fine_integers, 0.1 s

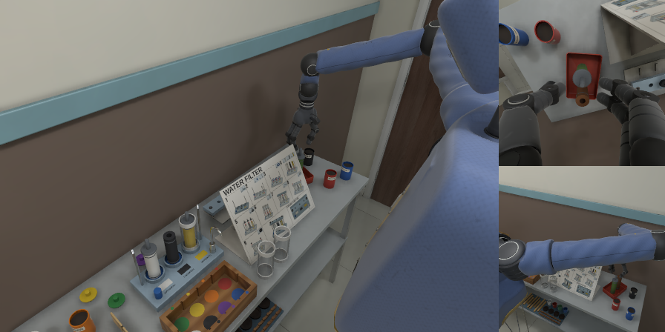R 711 -528 1061, 0 0 -100, 33 94 0, 56, tips 0 -40 177, 15 39 178, -15 39 178. Base. Camera 51 558 1822, 54 -60 -58, -74 -68 2
71111,-52789,106065,-5293,-30966,27,5615,0,-3980,17671,1517,3893,17777,-1517,3876,17792,0,0,0

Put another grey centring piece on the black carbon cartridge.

71099,-52784,105492,-5294,-30964,23,5619,0,-3959,17670,1517,3920,17779,-1517,3852,17791,-5,-10,-1
